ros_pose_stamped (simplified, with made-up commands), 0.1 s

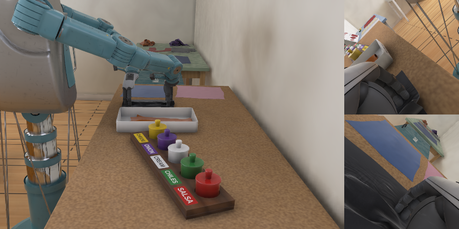R 556 87 15, 0 0 -100, 24 97 0, 35, tips 15 17 124, 21 68 125, 4 65 125. L 369 98 15, 0 -1 -100, 20 98 -1, 31, tips 15 -18 124, 21 -65 126, 4 -64 126. Base. Camera 229 -1358 458, 22 92 -32, 97 -22 3
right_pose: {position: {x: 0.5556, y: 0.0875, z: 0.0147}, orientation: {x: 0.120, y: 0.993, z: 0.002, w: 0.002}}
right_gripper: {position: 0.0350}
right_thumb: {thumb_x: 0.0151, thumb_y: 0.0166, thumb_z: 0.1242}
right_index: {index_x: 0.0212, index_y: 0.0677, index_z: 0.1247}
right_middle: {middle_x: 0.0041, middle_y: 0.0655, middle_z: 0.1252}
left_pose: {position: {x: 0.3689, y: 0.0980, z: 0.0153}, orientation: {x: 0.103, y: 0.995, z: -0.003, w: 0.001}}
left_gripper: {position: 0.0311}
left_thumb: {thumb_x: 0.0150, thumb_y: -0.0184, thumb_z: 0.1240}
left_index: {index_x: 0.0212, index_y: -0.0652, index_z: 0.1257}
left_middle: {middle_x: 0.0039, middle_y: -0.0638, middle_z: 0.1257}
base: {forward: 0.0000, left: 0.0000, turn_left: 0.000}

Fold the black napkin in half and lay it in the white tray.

right_pose: {position: {x: 0.5552, y: 0.0868, z: 0.0118}, orientation: {x: 0.120, y: 0.993, z: 0.000, w: 0.001}}
right_gripper: {position: 0.0204}
right_thumb: {thumb_x: 0.0159, thumb_y: 0.0264, thumb_z: 0.1234}
right_index: {index_x: 0.0213, index_y: 0.0631, index_z: 0.1242}
right_middle: {middle_x: 0.0041, middle_y: 0.0619, middle_z: 0.1246}
left_pose: {position: {x: 0.3694, y: 0.0998, z: 0.0129}, orientation: {x: 0.102, y: 0.995, z: -0.001, w: 0.000}}
left_gripper: {position: 0.0287}
left_thumb: {thumb_x: 0.0149, thumb_y: -0.0184, thumb_z: 0.1237}
left_index: {index_x: 0.0212, index_y: -0.0592, index_z: 0.1251}
left_middle: {middle_x: 0.0039, middle_y: -0.0644, middle_z: 0.1255}
base: {forward: 0.0000, left: -0.0001, turn_left: 0.000}
